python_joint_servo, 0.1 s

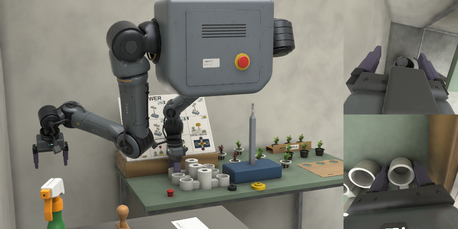R joints 73 -3 -129 47 -50 11 -117, 533 -59 21, 0 0 -100, 100 -4 0, 60. L joints 15 -10 38 104 55 -88 -95, 448 460 151, 43 0 -90, 0 -100 0, 94. Torso joints 558. Base. Camera -1228 534 624, 93 -31 -18, -32 -95 -2
right.servo_j([1.267, -0.051, -2.257, 0.818, -0.868, 0.185, -2.050])
right.gripper.move(0.060)
left.servo_j([0.257, -0.183, 0.664, 1.818, 0.968, -1.541, -1.651])
left.gripper.move(0.094)
torso.move(0.558)
base.move(0.000, 0.000, 0.000)

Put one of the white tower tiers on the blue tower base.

right.servo_j([1.266, -0.054, -2.258, 0.811, -0.868, 0.189, -2.052])
right.gripper.move(0.020)
